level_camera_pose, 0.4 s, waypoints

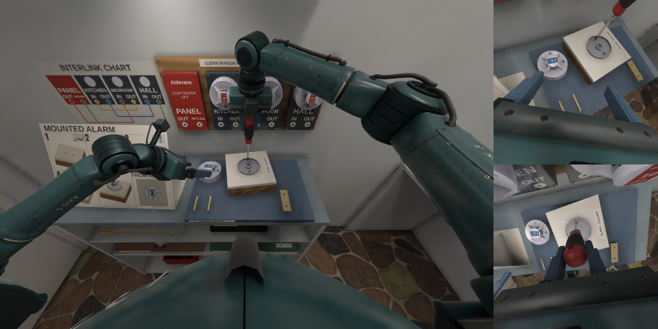R 8 284 457, -3 99 16, 100 2 6, 32. L -159 356 351, 42 71 57, 81 -2 -58, 105. Base. Head -1 45. Camera 1350, 0 71 71, 100 0 0
R502571364497599516600502506032 L460589338542571557581498442105 B500500500 E500500

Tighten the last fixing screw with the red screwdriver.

R502572365497599516600501507000
